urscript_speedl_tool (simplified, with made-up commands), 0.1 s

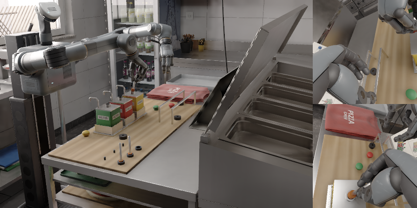R -118 435 1773, -26 97 3, 81 20 56, 0, tips 17 37 123, 24 53 124, 6 51 124, -13 42 58. L 38 408 1868, -1 100 0, -16 0 99, 36, tips 17 -21 124, 26 -73 124, 6 -73 124, -13 -40 67. Base. Camera 649, -1 31 95, 100 2 0

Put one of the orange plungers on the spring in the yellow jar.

right: speedl(in_tool([-0.004, 0.005, 0.009, 0.00, 0.00, 0.00]), a=5)
right: rq_move(255)
right: set_thumb([0.000, 0.000, 0.000])
right: set_index([0.000, 0.000, 0.000])
right: set_middle([0.000, 0.000, 0.000])
right: set_ring([0.000, 0.000, 0.000])
left: speedl(in_tool([0.000, 0.000, 0.000, 0.00, 0.00, 0.00]), a=5)
left: rq_move(160)
left: set_thumb([0.000, 0.000, 0.000])
left: set_index([0.000, 0.000, 0.000])
left: set_middle([0.000, 0.000, 0.000])
left: set_ring([0.000, 0.000, 0.000])
set_base([0.000, 0.000, 0.00])
